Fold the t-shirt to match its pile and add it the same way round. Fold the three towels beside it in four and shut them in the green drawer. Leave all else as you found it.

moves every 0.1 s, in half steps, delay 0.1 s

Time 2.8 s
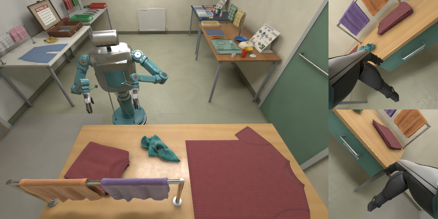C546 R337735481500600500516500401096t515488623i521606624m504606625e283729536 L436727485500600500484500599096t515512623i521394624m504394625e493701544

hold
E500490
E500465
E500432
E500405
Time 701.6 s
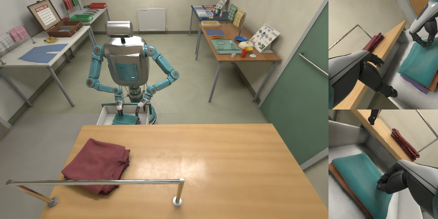C546 R397763486501599487508487401000t515539625i521551626m504551626e325714543 L445745474485597479555526579088t515505624i521401626m504402626e519701552

Rt500505498i500496498m500498499
Rt501510496i500493497m500497498
Rt501504498i500496498m500498499
Ri500497499
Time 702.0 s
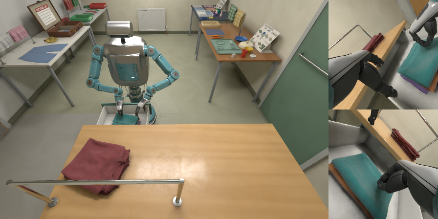C546 R397763486501599487508487401000t515541624i521551625m504549625e325714543 L445745474485597479555526579088t515505624i521401626m504402626e519701552

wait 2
R500502498
R498504498
R496508498
R494510496498500498500
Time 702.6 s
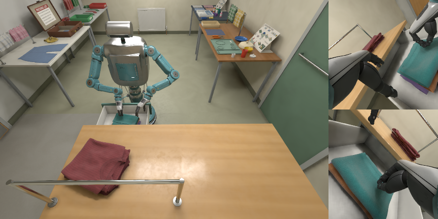C546 R396764485501599487508487401000t515541624i522551626m504549625e325714543 L445745474485597479555526579088t515505624i521401626m504402626e519701552

R496510494
R496512494
R496512496
R496512496
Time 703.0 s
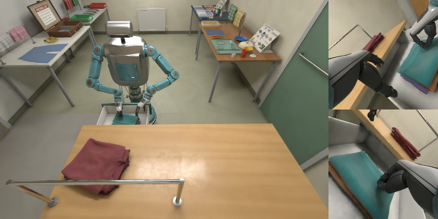C546 R395766484502599486508486401000t515541624i522551626m504549625e325714544 L445745474485597479555526579088t515505624i521401626m504402626e519701552

R496514496
R498514496
R498512496
R498510496
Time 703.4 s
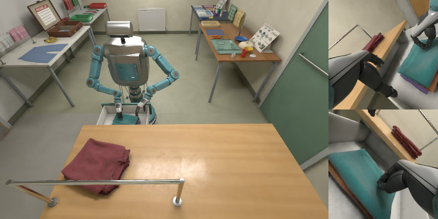C546 R395769483502599486508486401000t515541624i522551626m504549625e325715544 L445745474485597479555526579088t515505624i521401626m504402626e519701552

R500508498
R500506498
hold
hold
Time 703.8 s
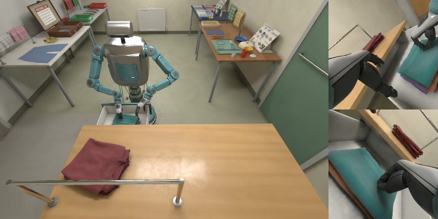C546 R394771483502599486508486401000t515541624i522551626m504549625e325715545 L445745474485597479555526579088t515505624i521401626m504402626e519701552

R500500500
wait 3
Rt500503499i500497499
hold
hold
R500502500
R500504500i499497499
R500506500t501507498i498492497m500497499
R500506498t502514495i498487495m500495498
R500506496500502502500t503521492i498483493m500493497
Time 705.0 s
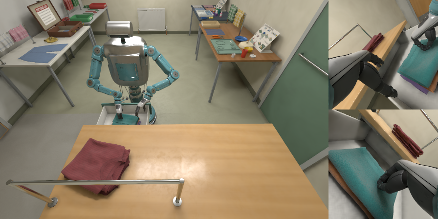C546 R394772483502599486508486401000t515541624i521550625m504549625e326715545 L445745474485597479555526579088t515505624i521401626m504402626e519701552

R498506496
R498504496
R498504494
R500504492
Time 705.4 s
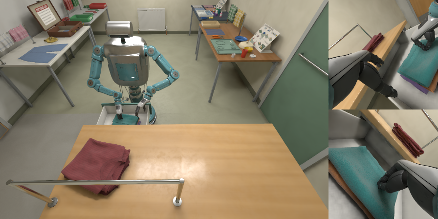C546 R394773482501599486507486401000t513542624i520547625m504547624e327715545 L445745474485597479555526579088t515505624i521401626m504402626e519701552

R500502492
R498502492
R498502490
R500502492
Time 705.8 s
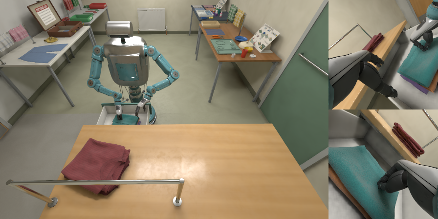C546 R394773480501599486507486401000t513542624i520547625m504547624e327715544 L445745474485597479555526579088t515505624i521401626m504402626e519701552

R500500494
hold
hold
hold
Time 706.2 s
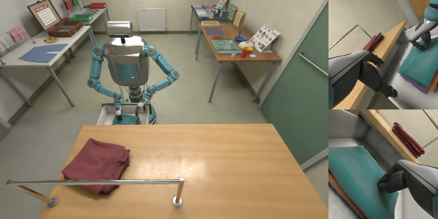C546 R394773479501599486507486401000t513542624i520547625m504547624e327715543 L445745474485597479555526579088t515505624i521401626m504402626e519701552

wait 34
R500502498
hold
R500500496
R500500494e498494492
R500502492
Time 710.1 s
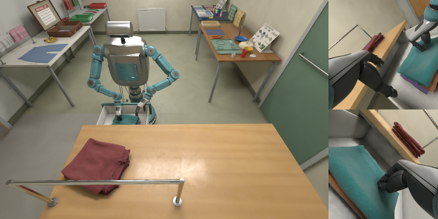C546 R394774478501599486507486401000t513542624i520547625m504547624e328715543 L445745474485597479555526579088t515505624i521401626m504402626e519701552

R498502492500498500500
R498502494
R498502492
R500502492
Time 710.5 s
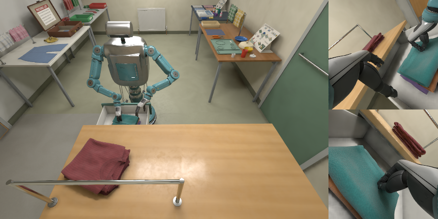C546 R393774477501599486508486401000t513542624i520547625m504547624e327714542 L445744474485597479555526579088t515505624i521401626m504402626e519701552

R500502494
R500502496
R500500496
hold
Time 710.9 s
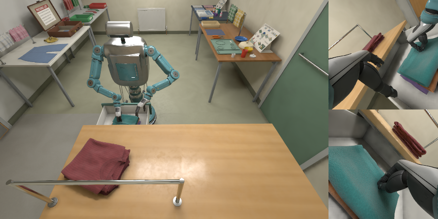C546 R393774476501599486508486401000t513542624i520547625m504547624e328714542 L445744474485597479555526579088t515505624i521401626m504402626e519701552

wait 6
R500502500
hold
hold
hold
R500502498
R500502496
R500500494
R500500492500500498500
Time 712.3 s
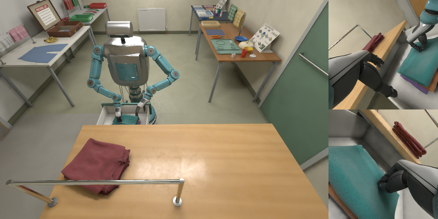C546 R393775475501599486508486401000t513542624i520547625m504547624e328714541 L445744474485597479555526579088t515505624i521401626m504402626e519701552

R500502492
R498502492
R498502492
R498502492
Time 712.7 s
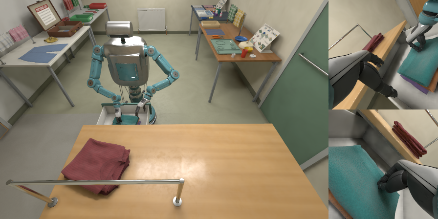C546 R393775474502599486508486401000t513542624i520547625m504547624e328714541 L445744474485597479555526579088t515505624i521401626m504402626e519701552

R498502492
R498502490
R498502492
R500502492
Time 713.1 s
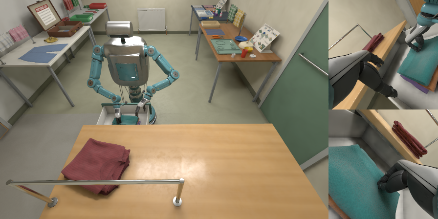C546 R393775472502599486508486401000t513541624i520547625m504547624e329713540 L445744474485597479555526579088t515505624i521401626m504402626e519701552

R500504494
hold
R498502498
hold
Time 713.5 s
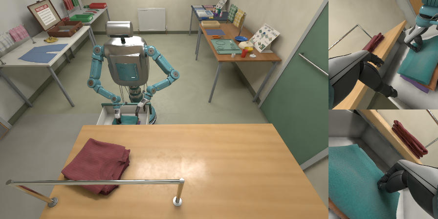C546 R393775471502599486508486401000t513541624i520547625m504547624e330713540 L445744474485597479555526579088t515505624i521401626m504402626e519701552

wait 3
R500496500
R500488502
R498480504
R498476506
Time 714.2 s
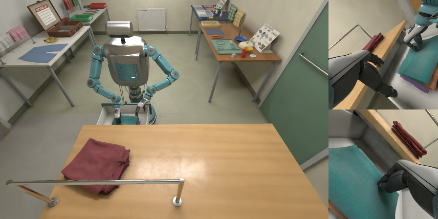C546 R393773471502599486508486401000t513542624i520547625m504547624e328713540 L445745474485597479555526579088t515505624i521401626m504402626e519701552

R498474508498498500500
R496470510496498500500m501495497
R494470514496496500500e478490500
R494470514496496500500
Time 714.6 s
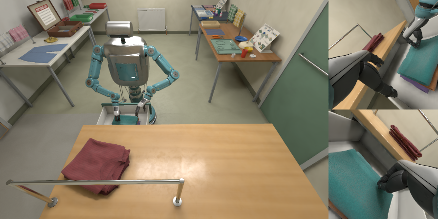C546 R392767473502599484509484402000t513542624i520547625m504547624e326712540 L445744474485597479555526579088t515505624i521401626m504402626e519701552

R492472514496496500500t503510496i500496498m501500499
R494474516496494498500
R492474516494494498500t503512495i500494497
R492474518494494500500t504517494i499491496m500497498
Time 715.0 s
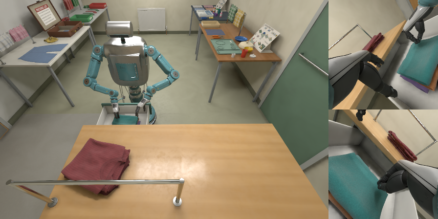C546 R390760477503598480513480403000t513541624i521548625m505548624e319710542 L445745474485597479555526579088t515505624i521401626m504402626e519701552

R492474520494494500500t502509497i500497498m500499499
R492476520494494498500t502502499i501501500m500501500
R492476520494494498500t502502499i501501500
R492476520494494500500t501501499
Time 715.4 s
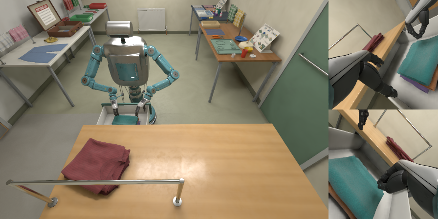C546 R389756480505597476517476404000t514542624i522550625m504549624e315709544 L445745474485597479555526579088t515505624i521401626m504402626e519701552

R492476522494494500500
R492478522496494498500e474488506
R490480522496494498500
R492482520496496500500 L500500500
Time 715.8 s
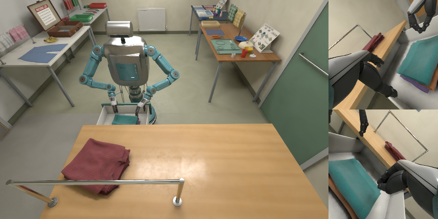C546 R387750485507596473521472406000t514541623i522551625m504550624e310708546 L445745474485597479555526579088t515505624i521401626m504402626e519701552

R494486516496496500500
R496490512
R498496506498498500500
hold
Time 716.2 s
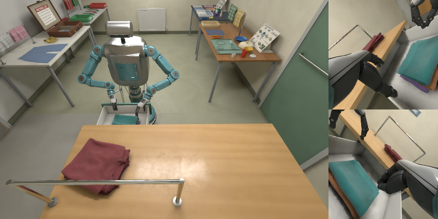C546 R386748488508595470523469408000t514541623i522551625m504550624e306706548 L445745474485597479555526579088t515505624i521401626m504402626e519701552

R500500500
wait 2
R500504504502502500500
R502512508504504500500
R504518512506506500500
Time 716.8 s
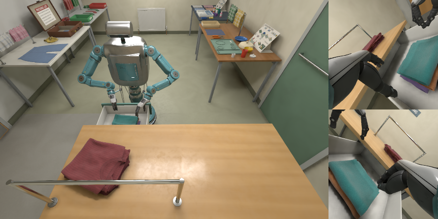C546 R386749489507596471522470407000t514541623i522551625m504550624e307707548 L445745474485597479555526579088t515505624i521401626m504402626e519701552

R506522514508508502500
R506526516510510502500
R506530516510510502500
R504532512510510502500
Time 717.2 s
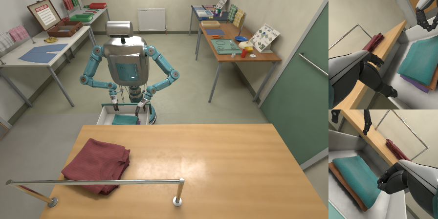C546 R387754492504597477516477404000t514541623i522551625m504550624e311711549 L445745474485597479555526579088t515505624i521401626m504402626e519701552

R504532510510510502500t501502500
R504532508508508502500
R504532506508506502500e514508498
R504530506506506500500i500498499e512506498
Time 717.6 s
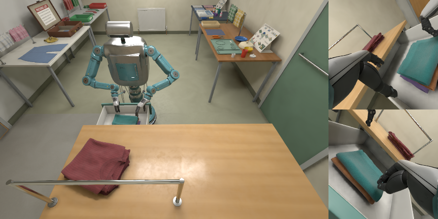C546 R388761494502598483511483402000t514541624i522551625m504550624e314713550 L445745474485597479555526579088t515505624i521401626m504402626e519701552

R502528504504504500500
R502522504504504500500
R500516502t501502499
R500510500
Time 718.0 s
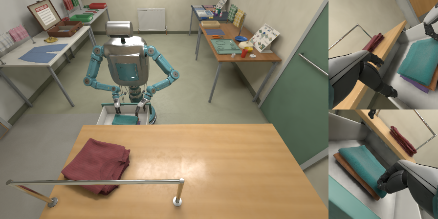C546 R388766495501599486507486401000t514541624i522551625m504550624e316715550 L445745474485597479555526579088t515505624i521401626m504402626e519701552

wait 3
R500500500
R500502500
R500506498
R500508498
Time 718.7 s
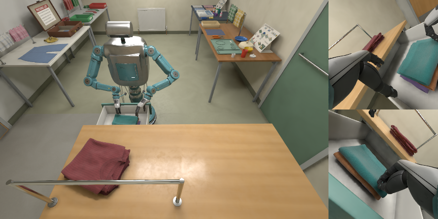C546 R388767495501599486508486401000t514541623i522550625m504550624e316715551 L445745474485597479555526579088t515505624i521401626m504402626e519701552

R500508498
R500508498
R500506498500500502500
R502504496
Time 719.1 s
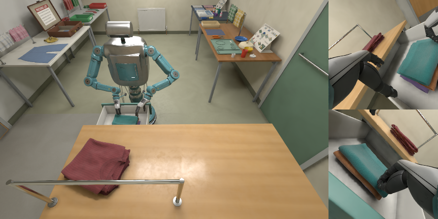C546 R388769495501599486508486401000t514541623i522550625m504550624e317715551 L445745474485597479555526579088t515505624i521401626m504402626e519701552

R502502496
R500502494
R498502494t501506499i499492498m500497500
R500502492t502513495i498487495m500494498
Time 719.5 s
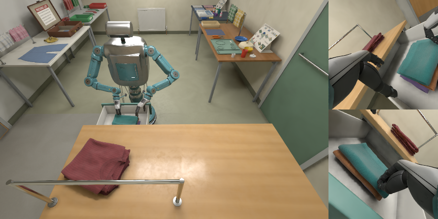C546 R388770494501599486508486401000t514541623i522550625m504550624e318715550 L445745474485597479555526579088t515505624i521401626m504402626e519701552

R500502492t503520492i497483493m500492497
R500500492
R500500492
R500500492
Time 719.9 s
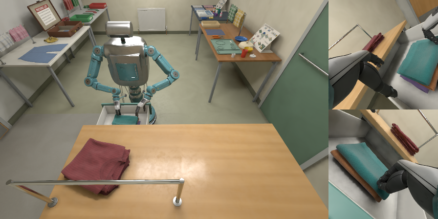C546 R388770492501599486508486401000t513543623i522547625m503547625e318715550 L445745474485597479555526579088t515505624i521401626m504402626e519701552

R498502492
R498502494
hold
hold
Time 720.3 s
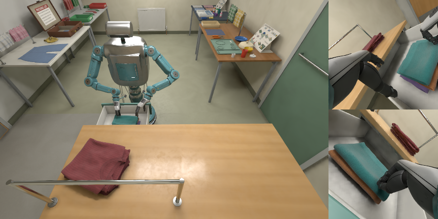C546 R388770491501599486508486401000t513543623i521546624m503547625e318715549 L445745474485597479555526579088t515505624i521401626m504402626e519701552

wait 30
R500504500
R500506498
R500508498500500498500
R500506498
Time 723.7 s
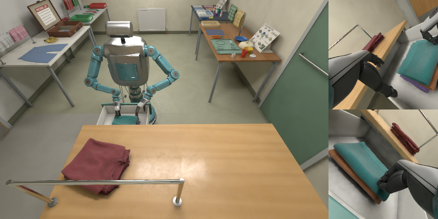C546 R388771490501599486508486401000t513543623i521546624m503547625e318715549 L445745474485597479555526579088t515505624i521401626m504402626e519701552

R500504498
R500504496
R500502494
R500502494
